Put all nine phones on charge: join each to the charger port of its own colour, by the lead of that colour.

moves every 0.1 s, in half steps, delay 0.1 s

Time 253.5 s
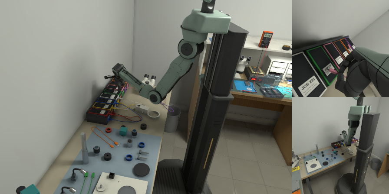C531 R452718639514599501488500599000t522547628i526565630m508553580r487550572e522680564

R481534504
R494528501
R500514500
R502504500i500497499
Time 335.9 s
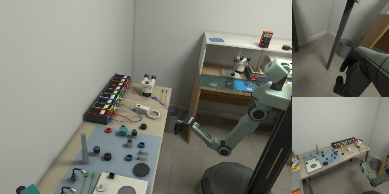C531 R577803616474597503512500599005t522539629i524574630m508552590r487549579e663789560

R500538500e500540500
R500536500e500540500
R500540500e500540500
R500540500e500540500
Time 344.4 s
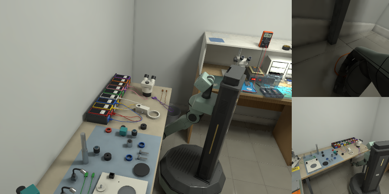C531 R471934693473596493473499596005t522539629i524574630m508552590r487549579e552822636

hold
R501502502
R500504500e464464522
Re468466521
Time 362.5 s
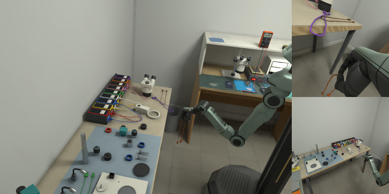C531 R589766614476597494474500597000t523546629i525562631m508554578r487550570e680756555

R500460500e500460500
R500460500e500460500
R500462500e502460499
R500466500e504460498
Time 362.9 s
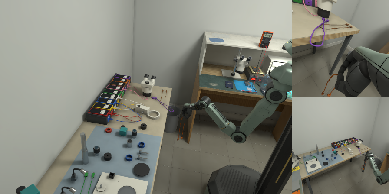C531 R589757614476597494474500597000t523546629i525562631m508554578r487550570e680747555

R500474500e505464498
R500480500e504476498
R500486500e502486499
R500492500
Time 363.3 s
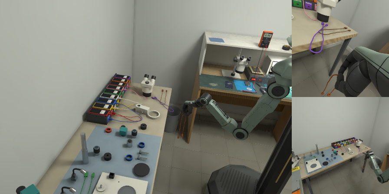C531 R590752614477597494474500597000t523546629i525562631m508554578r487550570e681741555

hold
hold
hold
hold
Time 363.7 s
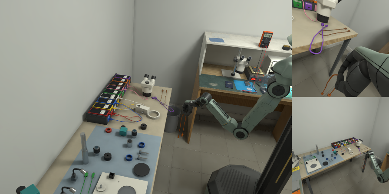C531 R589752614476597494474500597000t523546629i525562631m508554578r487550570e681741555

R500494500
R500486500e500486500
R500478500e502476499
R500472500e502470499
R500464500e500464500
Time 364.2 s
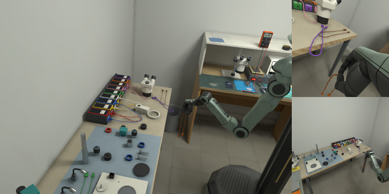C531 R589748614476597494474500597000t523546629i525562631m508554578r487550570e680737555

R500456500e498458501
R500450500e496458502
R500450500e496458502
R500454500e498458501
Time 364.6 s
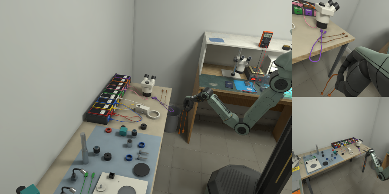C531 R589738614476597494474500597000t523546629i525562631m508554578r487550570e680728555

R500458500e500458500
R502456499e500458500
R502456499e500458500
R500460500e500460500
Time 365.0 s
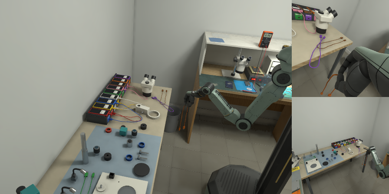C531 R590728614476597494474500597000t523546629i525562631m508554578r487550570e680718555

R500460500e500460500
R500460500e500460500
R500458500e500460500
R500460500e500460500
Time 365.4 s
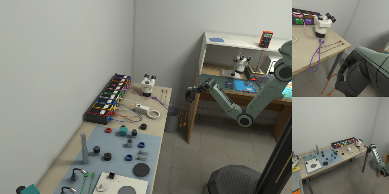C531 R590719614476597494474500597000t523546629i525562631m508554578r487550570e680709555

R500462500e500460500
R500462500e502460499
R500458500e500458500
R500456500e500458500
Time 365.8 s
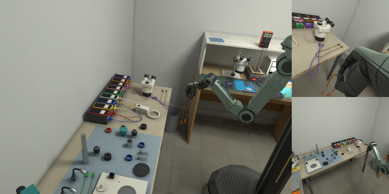C531 R589710614476597494474500597000t523546629i525562631m508554578r487550570e680700555

R500458500e500458500
R500460500e500460500
R500460500e500460500
R500458500e500460500
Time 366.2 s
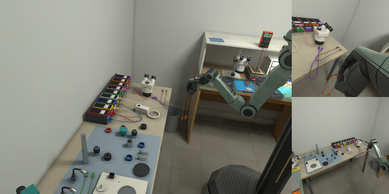C531 R589701614476597494474500597000t523546629i525562631m508554578r487550570e680691555

R500458500e500460500
R500460500e500460500
R500460500e500460500
R500460500e500460500
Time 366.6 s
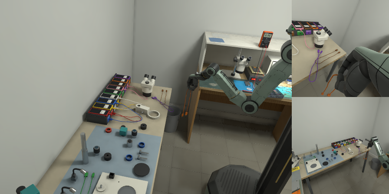C531 R589692614476597494474500597000t523546629i525562631m508554578r487550570e680682555

R500460500e502460499
R500460500e502460499
R500460500e500460500
R500462500e502460499
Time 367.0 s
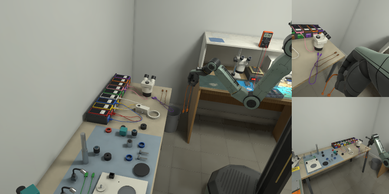C531 R589683614476597494474500597000t523546629i525562631m508554578r487550570e680673555

R500468500e505460498
R500478500e505468498
R500486500e504482498
hold
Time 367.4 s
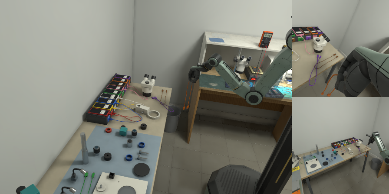C531 R589677614477597494474500597000t523546629i525562631m508554578r487550570e681666555

R500496500
hold
hold
hold
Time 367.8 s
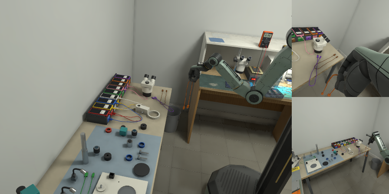C531 R589677614476597494474500597000t523546629i525562631m508554578r487550570e681666555

R503498503
R507496506
R514494511
R520492515
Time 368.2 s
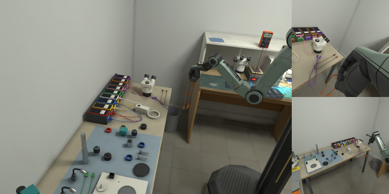C531 R591676614476597494474500597000t523546629i525562631m508554578r487550570e681666555

R527488521
R535484528
R541482534
R548478540
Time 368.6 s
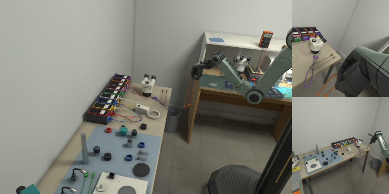C531 R597673620476597494474500597000t523546629i525562631m508554578r487550570e683667557

R557476545
R564472550500502500500t500505498
R569470557t500506497i501494496m500500499r500501499
R571468560
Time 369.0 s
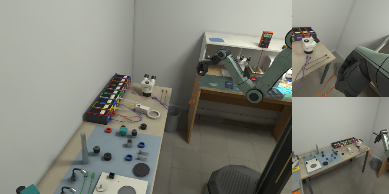C531 R610668630476597494475500597000t523546629i525562631m508554578r487550570e686667561

R573470561t501507496i502493495m500500498r500501498
R575468561t501508496i502492495
R575468561
R573468561
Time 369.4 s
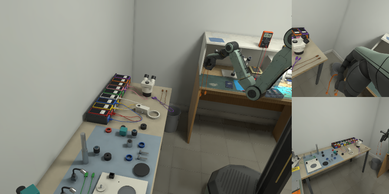C531 R627661644476597494475500597000t523547629i526562631m508554576r486552568e688665569

R573468561500502500500
R574468559
R575468561
R575468561
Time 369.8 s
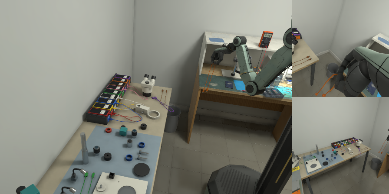C531 R643654657475597494475500597000t523547629i527562631m508554576r486552567e691662580

R573468561
R573468561
R574468559
R574468559500502500500
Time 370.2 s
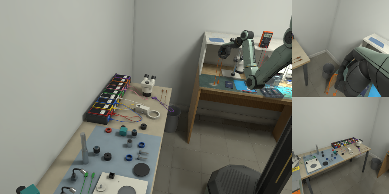C531 R660647671475597494475500597000t523547629i527562631m508554576r486552567e696657593

R575468561
R575468561
R573468560
R572468558502502499500
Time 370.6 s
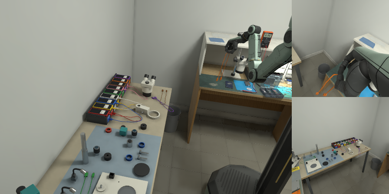C531 R674641683475597494476500597000t523547629i527562631m508554576r486552567e702651602

R568470555
R562472551
R555476545
R550478539
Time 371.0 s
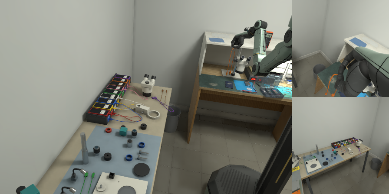C531 R691634697475597494476500597000t523547629i527562631m508554576r486552567e712641614

R541482534
R534484527
R527488521
R520490515t500507496i500493495
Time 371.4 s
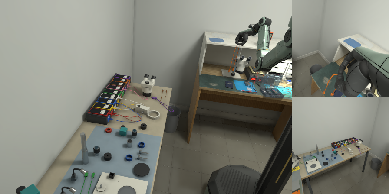C531 R700630704475597494476500597000t523547629i527562631m508554576r486552567e717635618

R513494510t500505498i500495497
R507496506t499504498m500500501r500500501
Rt500504498i501495497
Rm500500502r500499502
